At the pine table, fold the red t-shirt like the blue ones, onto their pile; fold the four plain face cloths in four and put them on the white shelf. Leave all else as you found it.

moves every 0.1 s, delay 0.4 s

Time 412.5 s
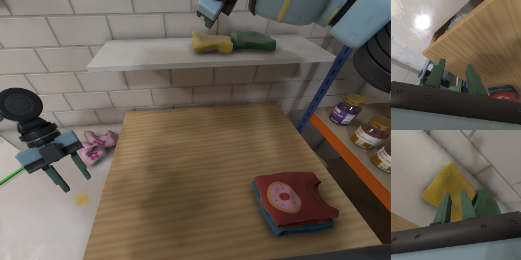C545 R515536397493566575557441557019e574522306 L428605303532588465573500568041e370548258 E494545

R495500510502510514496
R495500510502510513500
R494501510502510513500
R495502510502509513500
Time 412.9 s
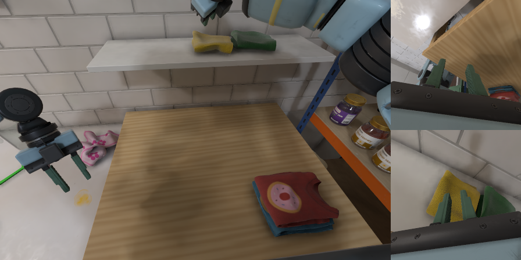C545 R513535401492563577577455545019e570524307 L428605303532588465573500568041e370548258 E494545

R496501510502509512500
R497502510502509511500
R496502509502508511500
R496503509502507510497
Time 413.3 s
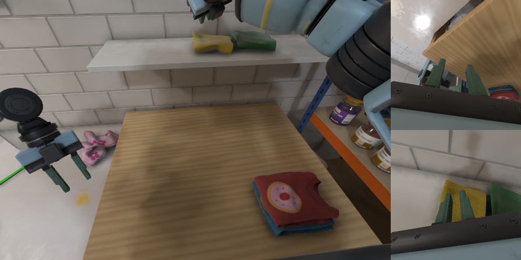C545 R511536405491559580591471531015e567526307 L428605303532588465573500568041e370548258 E494545

R496503509502507510500
R496503508501506510500
R497503508501506509500
R498502505501504505500
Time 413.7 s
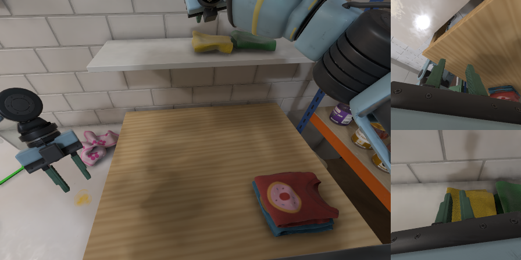C545 R510537410492555583597487518015e563528308 L428605303532588465573500568041e370548258 E494545

hold
hold
hold
hold
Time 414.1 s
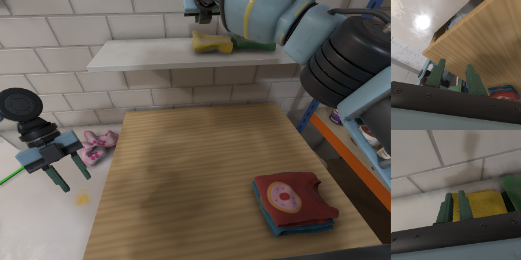C545 R508538413493553585600500509012e558529308 L428605303532588465573500568041e370548258 E494545

R499504504500500500503
R499508509500500500497
R498512510
R497512509500500500493
R498515508
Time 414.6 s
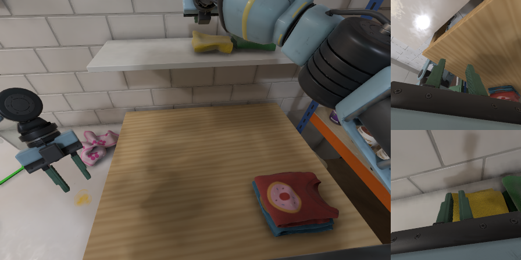C545 R508538413493552585600500508014e558530308 L428605303533588465573500568041e370548258 E494545

R498516506
R499517503
R499516502
R500515501
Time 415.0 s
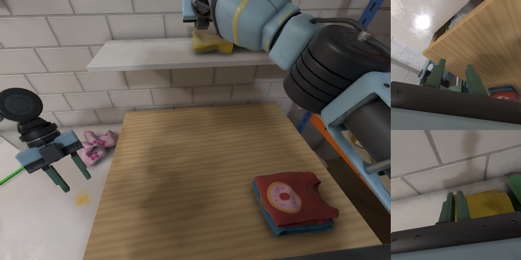C545 R507543417493552585600500509007e552532307 L428605303532588465573500568041e370548258 E494545

R499512500
R501499499
R502488498500500500497
R504485495499500500500
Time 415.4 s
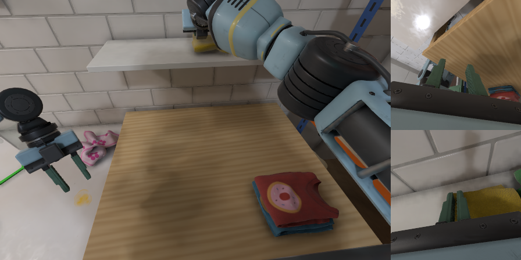C545 R507550419493552585600500508007e551535308 L428605303532588465573500568041e370548258 E494545

R505487492498500500500
R508490487497500500508
R512493481496500500500
R516495476495500499500
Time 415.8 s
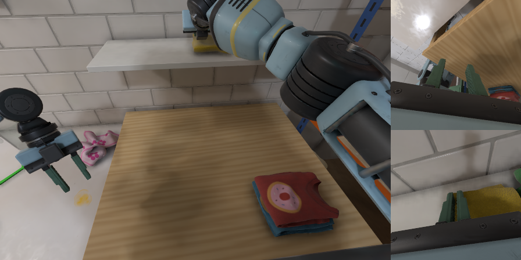C545 R507549418493552585600500509000e552535308 L428605303533588465573500568041e370548258 E494545

R517497473495500499500
R515498475495500500500
R512501480495500500500
R508507485495500499500
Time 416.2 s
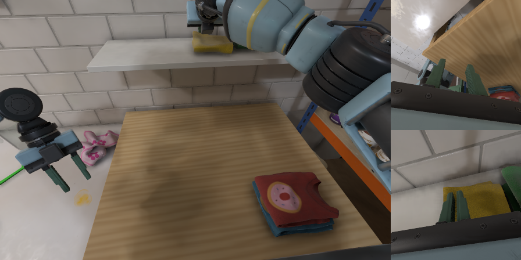C545 R511545411493556582600500508006e561533309 L428605303533588465573500568041e370548258 E494545

R505514490496500499500
R504519493496500500500
R503520495497500500500
R501513497498500500500
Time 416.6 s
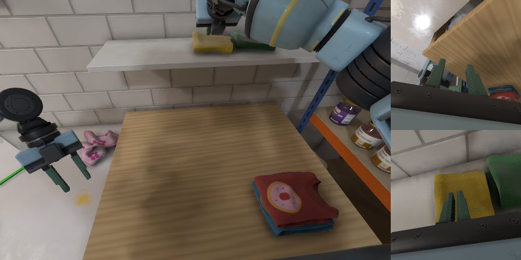C545 R517544402493562578600500508006e574532309 L428605304533588465573500568041e370548258 E494545

hold
R500502500
hold
R500500500499500500504
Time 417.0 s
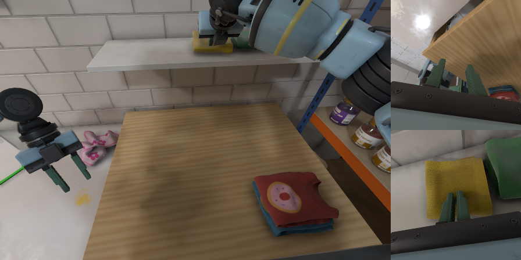C545 R518552398494565575600500509006e578534308 L428605303533588465573500568041e370548258 E494545

R501489498
R501479495499500500507
R501481490498500499500
R503489484495500499505
R506495476492500499500
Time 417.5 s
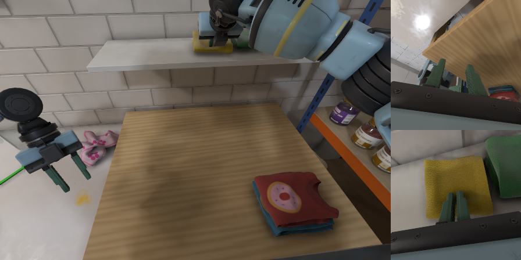C545 R519552398494566575600500508006e579535309 L428606303533588465573500568041e370548258 E494545

R508497468490500499506
R510499460489500499500
R512499455488500499506e521492493
R513500453488500499500
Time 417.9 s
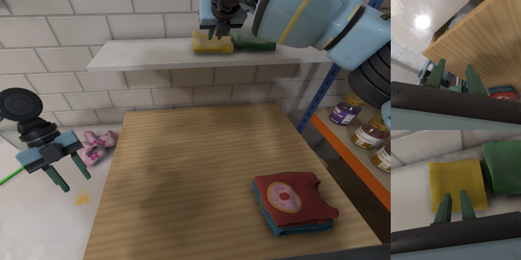C545 R519545395494568573600500509018e579531308 L428605304533588465573500568041e370548258 E494545

R513502452487500499504
R512506456487500499500
R511509459487499498503
R510515462487499498500
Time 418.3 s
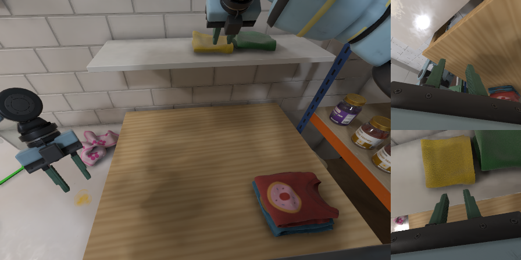C545 R523544378495579561600500509030e587528305 L428605303533588465573500568041e370548258 E494545

R509520463487499499503e515503495
R509523466487499499500e516499493
R509524469488499499503e516497492
R508525472490499499500e514502494
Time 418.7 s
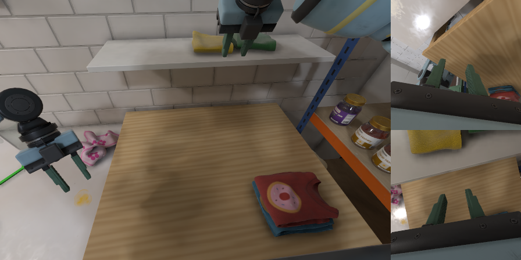C545 R528546358496589545600500509037e594527303 L428606304533588465573500568041e370548258 E494545

R507525474491499499500
R507525477491500499500
R506522480492500499500
R503514488495500499500
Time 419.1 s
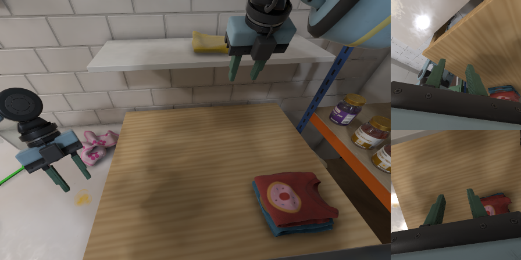C545 R532555344497596529599500511043e601528300 L428606304533588465573500568041e370548258 E494545

R501504496498500500503
hold
hold
hold
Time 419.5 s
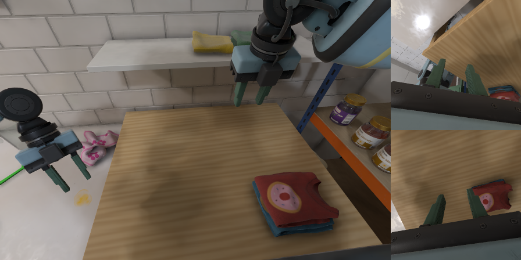C545 R535566333498599517599500512043e606532299 L428605303533588465573500568041e370548258 E494545

hold
B496500500
B485501502
B469502504
B455504506
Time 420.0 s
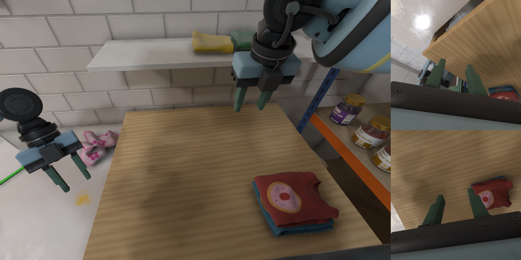C545 R535567332498599515599500512046e606532299 L428605303533588465573500568041e370548258 E494545

B447504506
B445504507
B450504506
B460503505
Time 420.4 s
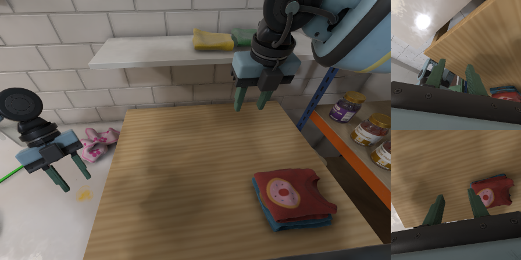C545 R535567332498599514599500512046e606532297 L428606303532588464573501568041e370548256 E494545

B474502503
B489501502
B498503504
B500507510
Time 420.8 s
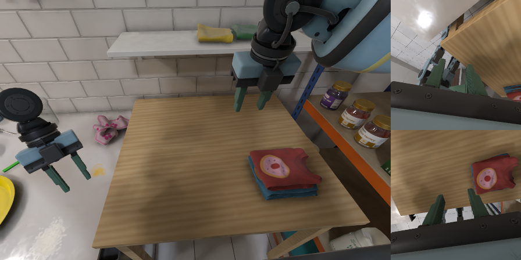C545 R535566332498599515599500512046e606532299 L428605304533588465573500568041e370548258 E494545

B497512517
B493518524
B490523531
B489526537
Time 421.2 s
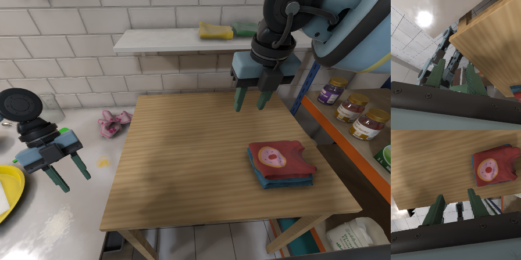C545 R535566332498599515599500512046e606532299 L428605304532588465573500568041e369548258 E494545

B488529541
B486532544
B485535547
B485536550
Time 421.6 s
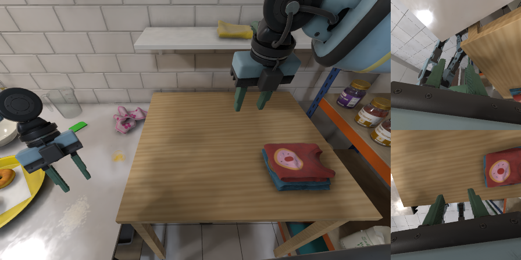C545 R535567332498599515599500512046e606532299 L428605303532588465573500568041e369548258 E494545

B485536551
B486535549
B486534547
B487532545
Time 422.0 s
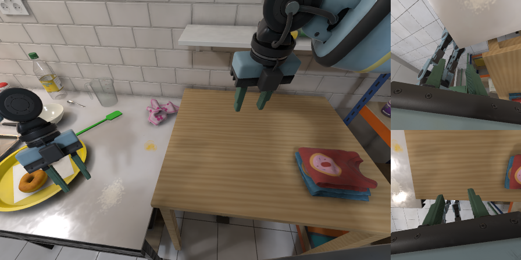C545 R535567332498599515599500512046e602532299 L428605303532588465573500568041e367548254 E494545

B488530543
B489527538
B490524533
B492519527
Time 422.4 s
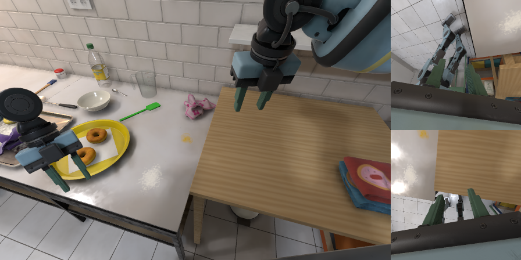C545 R535567332498599515599500512046e606532298 L428605303533588465573500568041e370548257 E494545

B495514520
B497509513
B499505506
B501503503
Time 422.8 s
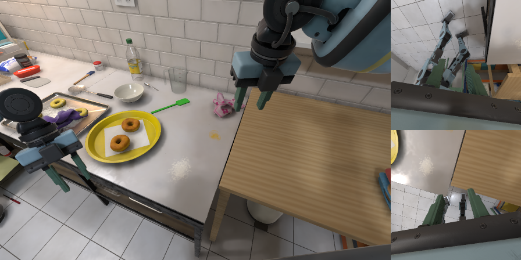C545 R536566332498599515599500512046e607532299 L428606303533588465573500568041e370548258 E494545

B504506504
B508511509
B512516514
B515521519
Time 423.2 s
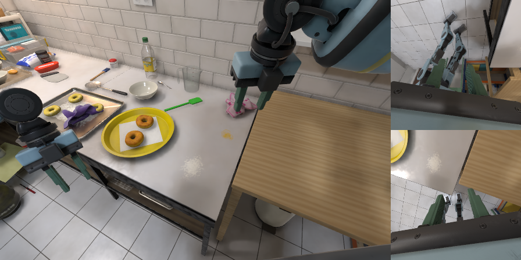C545 R536566332498599515599500512046e607532299 L428606304533588465573500568041e370548258 E494545

B518526522
B521529525
B523532527
B524535529
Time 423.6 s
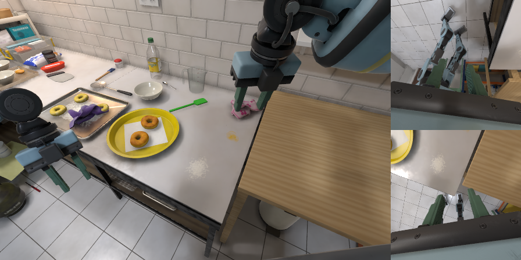C545 R535566332498599515599500512046e606532299 L428605303532588465573500568041e369548258 E494545

B525537531
B526537532
B526537533
B525537532
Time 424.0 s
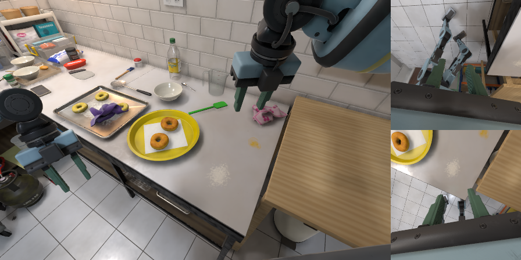C545 R535567332498599515599500512046e606532299 L428605303532588465573500568041e369548258 E494545

B525536531
B524534528
B522531526
B519527524
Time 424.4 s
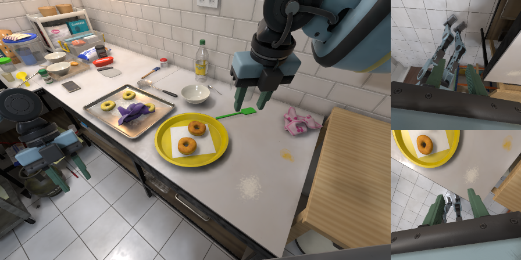C545 R535567332498599515599500512046e607532299 L428606303533588465573500568041e370548257 E494545

B516523521
B514519517
B511515513
B507510508
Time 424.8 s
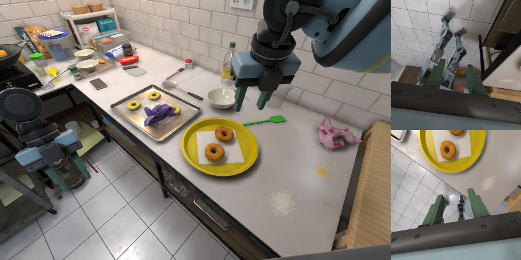C545 R536567332498599515599500512046e607532298 L428606303533588465573500568041e370548257 E494545

B503505504
hold
hold
hold
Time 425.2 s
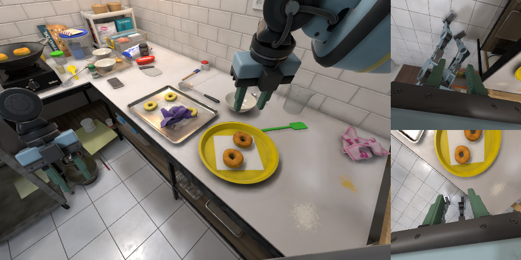C545 R536567332498599515599500512046e607532298 L428606303533588465573500568041e370548257 E494545

hold
hold
hold
hold
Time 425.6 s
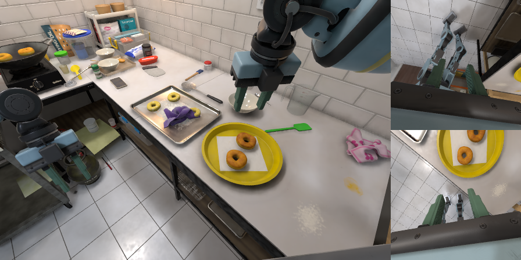C545 R535566332498599515599500512046e606532299 L428605304533588465573500568041e370548258 E494545

B501501500
B509505501
B521513501
B533521502
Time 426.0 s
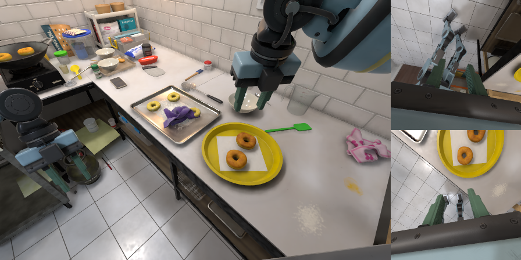C545 R535567332498599515599500512046e607532299 L428605303533588465573500568041e370548258 E494545

B542527503
B549531503
B549531503
B545529503
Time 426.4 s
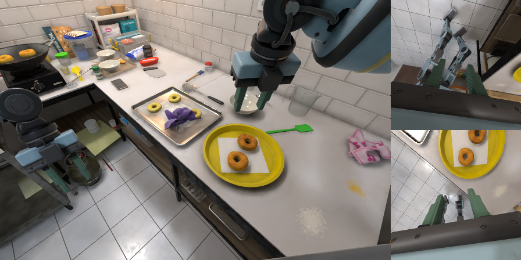C544 R535566332498599516599501512046e605533300 L427605304532588465573500568041e368548259 E494545

B538524503
B528517502
B516510501
hold
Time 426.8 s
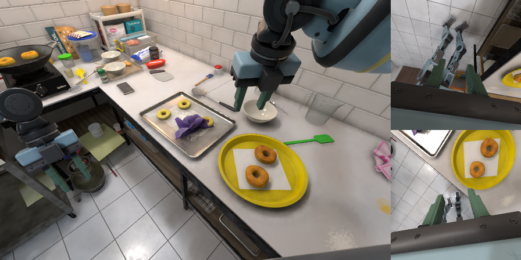C545 R535567332498599515599500512046e607532298 L428606303533588465573500568041e370548257 E494545

hold
hold
hold
hold
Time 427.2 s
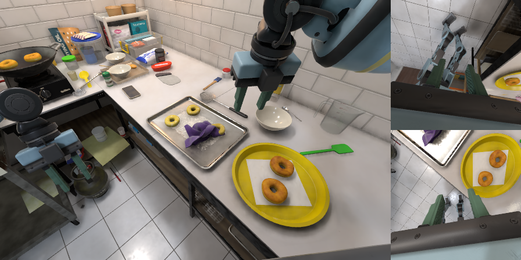C545 R536567332498599515599500512046e607532298 L428606303533588465573500568041e371548257 E494545

hold
hold
hold
R494509505502502502497
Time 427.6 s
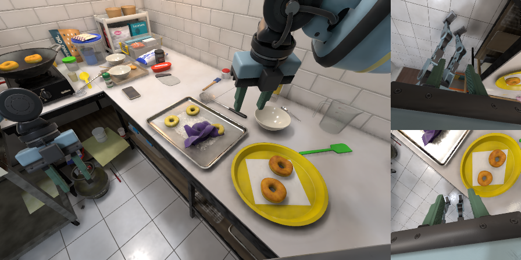C545 R535566332498599515599500512046e606532299 L428605304532588465573500568041e369548258 E494545

R487518510504504503496
R485522512505505504500
R485522513506505504500
R485524513507505504500
